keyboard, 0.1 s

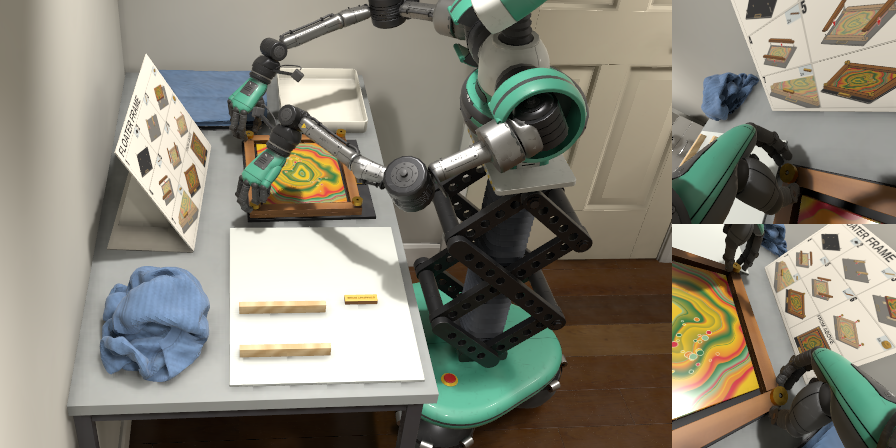R -140 1251 1899, 1 100 0, -64 1 -77, 29, tips 15 25 125, 24 70 125, 7 69 125, -10 40 66, -21 39 59. L -105 1251 1607, -1 100 1, 69 0 73, 31, tips 15 -23 124, 24 -69 126, 6 -70 125, -10 -40 66, -21 -39 60. Base. Camera 1300, 4 63 78, 100 -7 0

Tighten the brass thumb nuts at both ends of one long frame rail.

R> d1 r1 q7 x10 L> q7 x10 thumb 0 -1 0 index 0 1 0
